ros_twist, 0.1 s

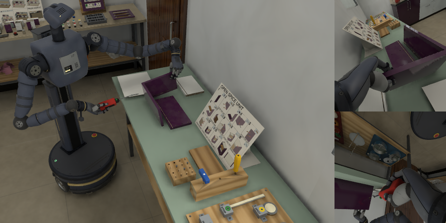R 364 49 894, 47 87 15, -20 28 -94, 27, tips 16 26 124, 23 62 124, 1 74 126, -12 71 121, -27 66 110. L 562 456 1002, -13 -25 -96, -89 46 0, 9, tips 16 -33 124, 25 -57 126, 6 -58 125, -10 -43 56, -22 -42 51. Base. Camera 1642 -880 2086, -50 60 -63, 76 65 1

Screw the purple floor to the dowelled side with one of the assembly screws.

right_twist: {linear: {x: 0.004, y: 0.008, z: 0.004}, angular: {x: 0.00, y: 0.00, z: 0.00}}
right_gripper: {position: 0.012}
right_thumb: {thumb_x: 0.000, thumb_y: 0.000, thumb_z: 0.000}
right_index: {index_x: 0.000, index_y: 0.000, index_z: 0.000}
right_middle: {middle_x: 0.000, middle_y: 0.000, middle_z: 0.000}
right_ring: {ring_x: 0.000, ring_y: 0.000, ring_z: 0.000}
right_little: {little_x: 0.000, little_y: 0.000, little_z: 0.000}
left_twist: {linear: {x: 0.000, y: 0.000, z: 0.000}, angular: {x: 0.00, y: 0.00, z: 0.00}}
left_gripper: {position: 0.000}
left_thumb: {thumb_x: 0.000, thumb_y: 0.000, thumb_z: 0.000}
left_index: {index_x: 0.000, index_y: 0.000, index_z: 0.000}
left_middle: {middle_x: 0.000, middle_y: 0.000, middle_z: 0.000}
left_ring: {ring_x: 0.000, ring_y: 0.000, ring_z: 0.000}
left_little: {little_x: 0.000, little_y: 0.000, little_z: 0.000}
cmd_vel: {linear: {x: 0.000, y: 0.000}, angular: {z: 0.00}}
